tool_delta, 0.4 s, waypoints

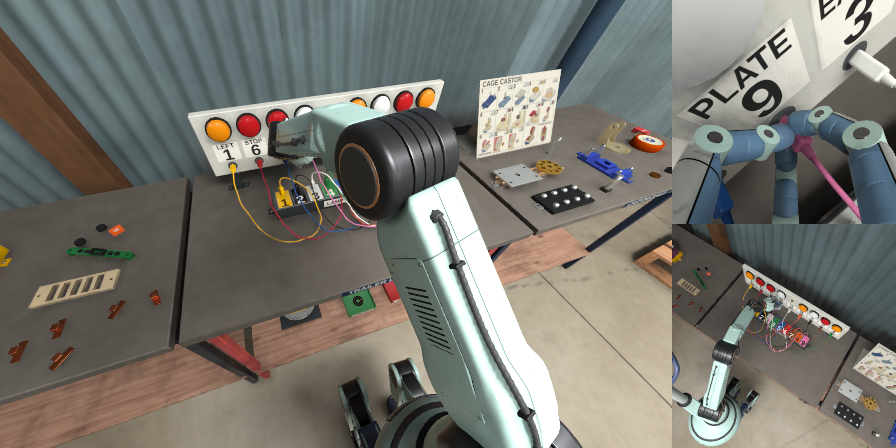R -95 439 688, 8 61 79, 57 62 -54, 2, tips 0 0 139, 12 5 144, -11 8 144. Base. Head -18 50. Camera 567, 0 76 65, 100 0 0

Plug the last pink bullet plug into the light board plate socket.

R497497513501500500511t500508494i471486479m527483480 B500500500 E500500
